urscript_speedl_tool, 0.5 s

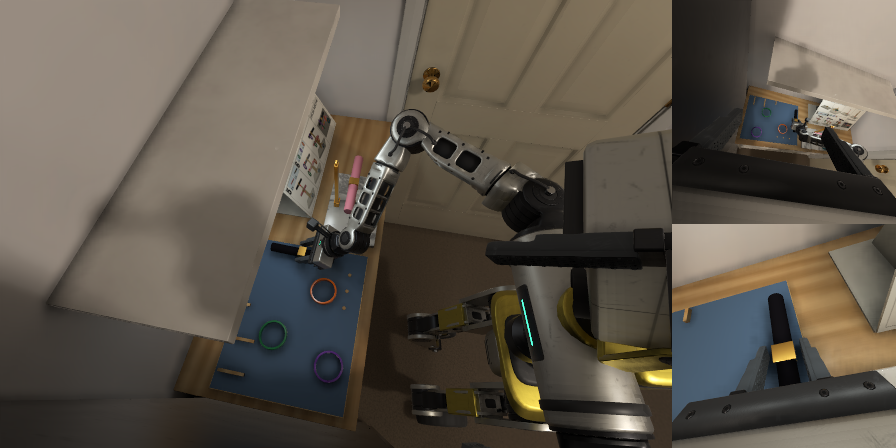R -108 857 371, -70 70 16, 22 0 98, 43. L 98 207 26, -68 67 30, 26 -16 95, 110. Base. Camera 887, -1 88 48, 100 1 0

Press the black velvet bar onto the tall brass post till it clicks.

speedl(in_tool([-0.001, 0.000, 0.001, 0.00, 0.00, 0.00]), a=5) # right
rq_move(255) # right
speedl(in_tool([0.000, 0.000, 0.000, 0.00, 0.00, 0.00]), a=5) # left
rq_move(0) # left
set_base([0.000, 0.000, 0.000])
